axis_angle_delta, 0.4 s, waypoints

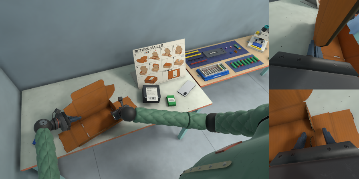R 711 15 31, 67 3 -75, 5 -100 0, 56. L 784 242 51, 2 -91 -41, -100 -4 4, 3. Base. Camera 174 268 1007, 50 -37 -78, -55 -83 4

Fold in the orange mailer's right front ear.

right position: 1.9 0.5 -0.7; rotation: -0.44 -0.54 -0.72 0.6; gripper: 1.6
left position: 0.0 0.0 0.0; rotation: 0.48 -0.87 0.16 0.3; gripper: 0.0
base: 0.0 0.0 0.0
